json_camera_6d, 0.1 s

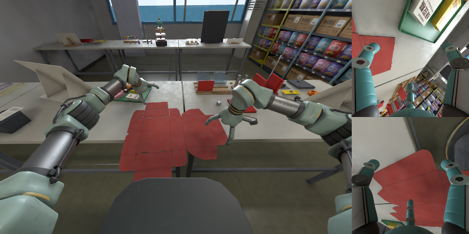R 233 58 590, -2 58 82, -80 48 -36, 140, tips 0 -78 147, 68 39 147, -67 39 147. L -195 -169 788, 12 13 98, -78 -60 18, 140, tips 0 78 147, 67 -39 147, -68 -39 146. Base. Head 0 42. Camera 507, -1 -73 -68
{"right": {"position": [0.233, 0.058, 0.590], "rotation": [0.598, 0.662, -0.451, -0.801, 0.478, -0.360], "gripper": 0.140, "thumb": [0.000, -0.078, 0.147], "index": [0.068, 0.039, 0.147], "middle": [-0.067, 0.039, 0.147]}, "left": {"position": [-0.195, -0.169, 0.788], "rotation": [-0.616, 0.787, -0.030, -0.778, -0.602, 0.181], "gripper": 0.140, "thumb": [0.000, 0.078, 0.147], "index": [0.067, -0.039, 0.147], "middle": [-0.068, -0.039, 0.146]}, "base": [0.000, 0.000, 0.000], "head": [0.000, 0.742]}

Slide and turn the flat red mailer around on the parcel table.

{"right": {"position": [0.228, 0.058, 0.587], "rotation": [0.600, 0.659, -0.452, -0.800, 0.484, -0.356], "gripper": 0.140, "thumb": [0.000, -0.078, 0.147], "index": [0.067, 0.039, 0.147], "middle": [-0.067, 0.039, 0.147]}, "left": {"position": [-0.201, -0.168, 0.788], "rotation": [-0.613, 0.790, -0.027, -0.780, -0.598, 0.183], "gripper": 0.140, "thumb": [0.000, 0.078, 0.146], "index": [0.067, -0.039, 0.147], "middle": [-0.067, -0.039, 0.146]}, "base": [0.000, -0.001, 0.001], "head": [0.000, 0.742]}
